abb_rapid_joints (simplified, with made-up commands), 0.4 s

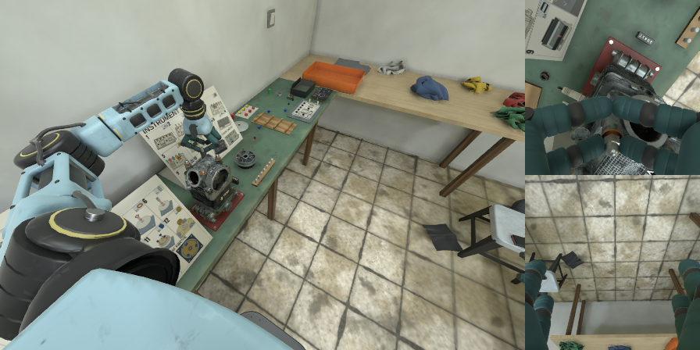R joints -13 91 31 128 90 -88 -51, 419 -340 1138, 34 0 -94, 0 100 0, 112, tips 19 -66 131, 19 66 131, -19 66 131, -19 -66 131. L joints 40 75 -34 91 79 -98 129, 447 474 1021, -1 0 -100, 49 -87 -1, 0, tips 19 7 108, 19 -7 108, -19 -13 109, -19 13 109. Torso joints 768. Base. Head 31 49. Camera 119 41 1466, 56 34 -75, 52 -85 0
T_ROB_R: MoveAbsJ [-13.3,91.3,31.0,128.2,89.6,-87.5,-51.0], v10, fine, tool0;
T_ROB_R: g_MoveTo 111.7;
T_ROB_R: Set_thumb [18.6,-66.0,131.1];
T_ROB_R: Set_index [18.6,66.0,131.1];
T_ROB_R: Set_middle [-18.6,66.0,131.1];
T_ROB_R: Set_ring [-18.6,-66.0,131.1];
T_ROB_L: MoveAbsJ [40.4,74.9,-33.6,91.4,78.5,-98.1,128.8], v10, fine, tool0;
T_ROB_L: g_MoveTo 0.0;
T_ROB_L: Set_thumb [18.5,6.7,108.4];
T_ROB_L: Set_index [18.6,-7.4,108.1];
T_ROB_L: Set_middle [-18.6,-12.9,109.0];
T_ROB_L: Set_ring [-18.6,12.5,108.9];
Set_torso [768.2];
Set_base [0.0,0.0,0.0];
Set_head [31.4,48.7];

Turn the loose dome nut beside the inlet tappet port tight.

T_ROB_R: MoveAbsJ [-13.2,91.2,31.0,128.2,89.6,-87.5,-51.0], v10, fine, tool0;
T_ROB_R: Set_thumb [18.6,-65.8,131.2];
T_ROB_R: Set_index [18.6,65.7,131.2];
T_ROB_R: Set_middle [-18.6,65.7,131.2];
T_ROB_R: Set_ring [-18.6,-65.7,131.2];
T_ROB_L: MoveAbsJ [40.9,74.4,-33.9,91.7,78.2,-98.5,116.9], v20, fine, tool0;
T_ROB_L: Set_thumb [18.5,-4.8,96.9];
T_ROB_L: Set_index [18.6,10.7,90.1];
T_ROB_L: Set_middle [-18.6,7.1,90.0];
T_ROB_L: Set_ring [-18.6,-7.0,90.0];
Set_base [0.0,0.1,0.0];
